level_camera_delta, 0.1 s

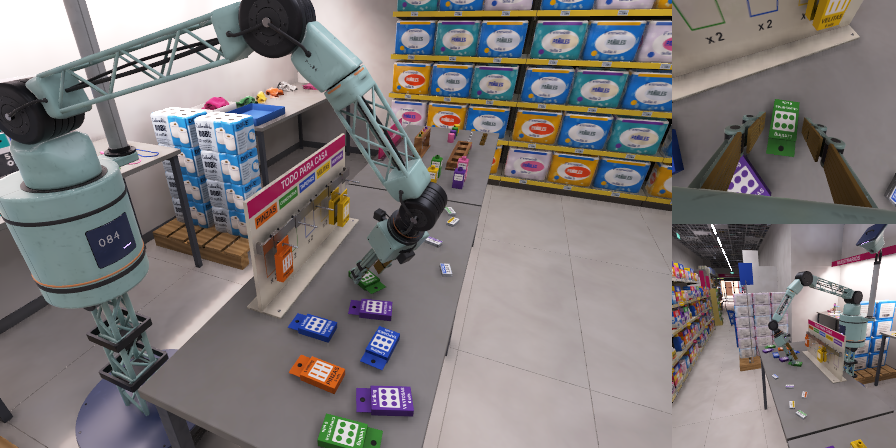R 87 674 897, -30 85 44, 83 1 55, 74. Base. Camera 1574, -1 50 87, 100 1 0

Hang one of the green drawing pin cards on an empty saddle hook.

R500516500500500499500 B500500500
